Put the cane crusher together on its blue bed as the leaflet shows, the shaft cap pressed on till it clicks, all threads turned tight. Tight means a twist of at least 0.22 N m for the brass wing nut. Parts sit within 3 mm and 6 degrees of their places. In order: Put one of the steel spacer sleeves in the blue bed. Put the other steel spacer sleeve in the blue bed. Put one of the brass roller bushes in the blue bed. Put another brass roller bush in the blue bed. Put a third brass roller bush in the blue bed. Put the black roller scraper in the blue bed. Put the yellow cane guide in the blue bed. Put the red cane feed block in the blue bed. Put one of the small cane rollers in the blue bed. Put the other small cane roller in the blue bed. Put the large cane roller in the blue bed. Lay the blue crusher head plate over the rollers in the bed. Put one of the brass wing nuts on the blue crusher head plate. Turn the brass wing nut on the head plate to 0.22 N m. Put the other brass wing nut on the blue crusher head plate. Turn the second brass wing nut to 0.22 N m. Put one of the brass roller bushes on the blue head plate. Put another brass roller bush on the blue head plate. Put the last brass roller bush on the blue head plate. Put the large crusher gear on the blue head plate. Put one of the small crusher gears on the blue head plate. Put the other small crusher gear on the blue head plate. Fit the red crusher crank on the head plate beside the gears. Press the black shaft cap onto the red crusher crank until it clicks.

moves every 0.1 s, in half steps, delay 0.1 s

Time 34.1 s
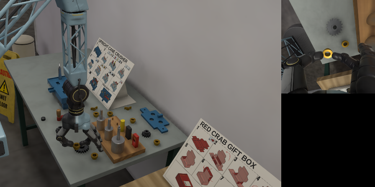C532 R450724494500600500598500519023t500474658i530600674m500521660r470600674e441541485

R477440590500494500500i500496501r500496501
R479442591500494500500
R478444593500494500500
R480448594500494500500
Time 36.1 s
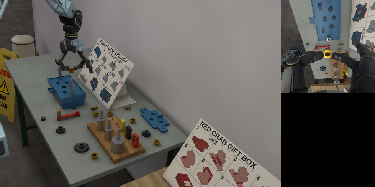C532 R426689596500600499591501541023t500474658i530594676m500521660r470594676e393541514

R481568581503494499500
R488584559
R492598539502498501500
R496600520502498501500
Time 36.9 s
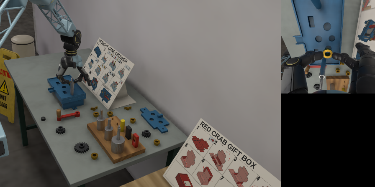C532 R422721613499600499589501545023t500474658i530594676m500521660r470594676e395569535

hold
R501502498
hold
hold
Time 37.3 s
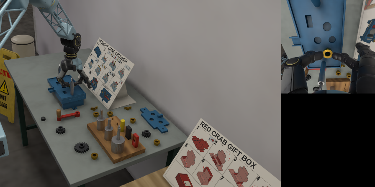C532 R422724613499600500589501545023t500474658i530594676m500521660r470594676e396572537

hold
hold
R503496499
hold
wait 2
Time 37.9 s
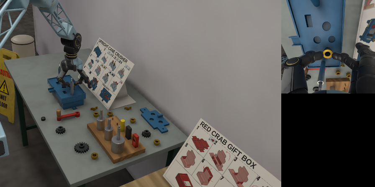C532 R422724613499600500589501545023t500474658i530594676m500521660r470594676e396571536

hold
R501502498
R503504499
R503506499
R500506500
hold
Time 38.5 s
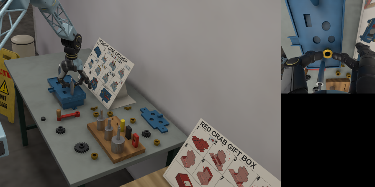C532 R423725613499600500589501545023t500474658i530594676m500521660r470594676e396572537

R500504500
R501504498
R501506498
R500506500
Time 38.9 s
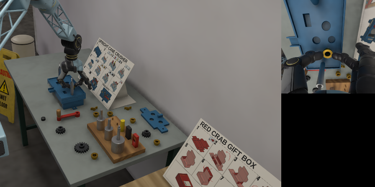C532 R422726613499600500589501545023t500474658i530594676m500521660r470594676e396573537

R500508500
R500510500
R501512498
hold
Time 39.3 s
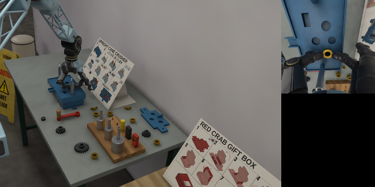C532 R422728613499600500589501545023t500474658i530594676m500521660r470594676e396574538

hold
R500500500
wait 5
R500498500t500506497m500491496
Rt500501500m500498500
Rt500499500m500501500
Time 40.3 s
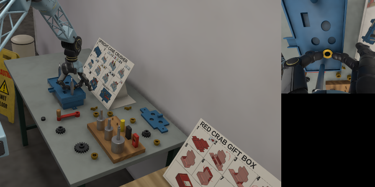C532 R422728613499600500589501545023t500474659i530594676m500521660r470594676e397575538

hold
Rt500498500m500502500
Rt500497500i500507497m500504500r500507497
R500498500t500495500i500518490m500507500r500517491
R501494498t500492500i500523486m500509500r500520488
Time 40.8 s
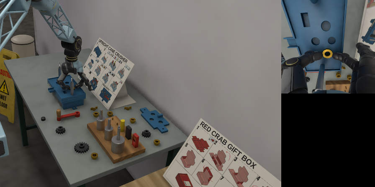C532 R422728613499600500589501545028t500472659i530597675m500523660r470598675e397574538

R501478498t500494500i500521486r500519487
R499458497i500514490r500515489
R500424496500502500500i500508493r500510492
R505400487500506500500i500504496r500506495
